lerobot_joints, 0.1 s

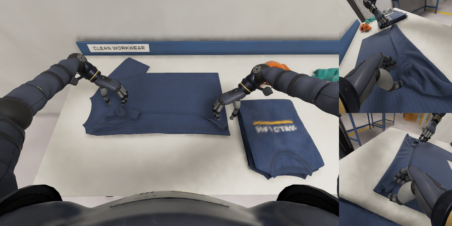R joints 64 46 -94 68 127 -75 -74, 446 -249 855, -44 0 -90, 0 100 0, 43, tips 15 18 124, 21 76 125, 4 76 125, -12 76 122, -28 79 109. L joints 56 36 -67 50 111 -85 -80, 521 249 858, -32 -5 -95, -1 100 -5, 45, tips 15 -17 125, 21 -77 126, 4 -77 125, -12 -77 121, -28 -80 109. Torso joints 775. Base. Head 0 60. Camera 117 0 1469, 50 0 -87, 0 -100 0
{"right_j1.pos": 64.4, "right_j2.pos": 46.1, "right_j3.pos": -94.1, "right_j4.pos": 67.8, "right_j5.pos": 127.3, "right_j6.pos": -74.8, "right_j7.pos": -74.4, "right_grip.pos": 45, "right_thumb_x.pos": 14.7, "right_thumb_y.pos": 18.0, "right_thumb_z.pos": 124.0, "right_index_x.pos": 21.0, "right_index_y.pos": 76.2, "right_index_z.pos": 125.4, "right_middle_x.pos": 3.7, "right_middle_y.pos": 76.2, "right_middle_z.pos": 125.4, "right_ring_x.pos": -12.3, "right_ring_y.pos": 76.4, "right_ring_z.pos": 121.7, "right_little_x.pos": -27.7, "right_little_y.pos": 78.9, "right_little_z.pos": 109.4, "left_j1.pos": 55.8, "left_j2.pos": 36.3, "left_j3.pos": -67.3, "left_j4.pos": 50.3, "left_j5.pos": 111.4, "left_j6.pos": -84.7, "left_j7.pos": -80.3, "left_grip.pos": 47, "left_thumb_x.pos": 14.6, "left_thumb_y.pos": -16.8, "left_thumb_z.pos": 124.5, "left_index_x.pos": 21.0, "left_index_y.pos": -76.8, "left_index_z.pos": 125.7, "left_middle_x.pos": 3.8, "left_middle_y.pos": -76.8, "left_middle_z.pos": 125.2, "left_ring_x.pos": -12.2, "left_ring_y.pos": -77.4, "left_ring_z.pos": 121.4, "left_little_x.pos": -28.0, "left_little_y.pos": -80.0, "left_little_z.pos": 109.3, "t1.pos": 775.0, "forward.pos": 0.0, "left.pos": 0.0, "turn_left.pos": 0.0, "pan.pos": 0.0, "tilt.pos": 60.2}

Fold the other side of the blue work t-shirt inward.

{"right_j1.pos": 66.0, "right_j2.pos": 50.3, "right_j3.pos": -92.4, "right_j4.pos": 75.1, "right_j5.pos": 124.5, "right_j6.pos": -69.8, "right_j7.pos": -74.2, "right_grip.pos": 51, "right_thumb_x.pos": 14.7, "right_thumb_y.pos": 14.0, "right_thumb_z.pos": 124.0, "right_index_x.pos": 21.0, "right_index_y.pos": 79.2, "right_index_z.pos": 125.4, "right_middle_x.pos": 3.7, "right_middle_y.pos": 79.2, "right_middle_z.pos": 125.4, "right_ring_x.pos": -12.3, "right_ring_y.pos": 79.4, "right_ring_z.pos": 121.7, "right_little_x.pos": -27.7, "right_little_y.pos": 81.9, "right_little_z.pos": 109.4, "left_j1.pos": 55.4, "left_j2.pos": 40.6, "left_j3.pos": -65.6, "left_j4.pos": 59.2, "left_j5.pos": 110.1, "left_j6.pos": -80.1, "left_j7.pos": -79.1, "left_grip.pos": 52, "left_thumb_x.pos": 14.6, "left_thumb_y.pos": -14.2, "left_thumb_z.pos": 124.5, "left_index_x.pos": 21.0, "left_index_y.pos": -79.4, "left_index_z.pos": 125.7, "left_middle_x.pos": 3.8, "left_middle_y.pos": -79.4, "left_middle_z.pos": 125.2, "left_ring_x.pos": -12.2, "left_ring_y.pos": -80.0, "left_ring_z.pos": 121.4, "left_little_x.pos": -27.0, "left_little_y.pos": -82.5, "left_little_z.pos": 109.3, "t1.pos": 775.0, "forward.pos": 0.0, "left.pos": 0.0, "turn_left.pos": 0.0, "pan.pos": -0.1, "tilt.pos": 60.2}
